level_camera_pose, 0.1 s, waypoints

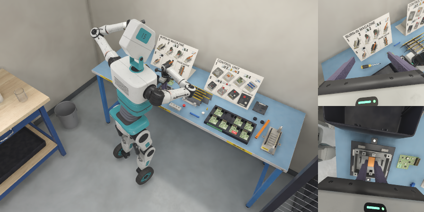R 102 1473 1526, 0 100 0, 55 0 83, 23. L -38 1137 1765, 55 77 34, 53 0 -85, 128. Base. Camera 1505, 3 74 67, 100 -4 0
R526868632500600500555500583023 L490784691555577534553500415128 B500500500

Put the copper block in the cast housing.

R526868631500600500555500583000 L490784691555577534552500415128
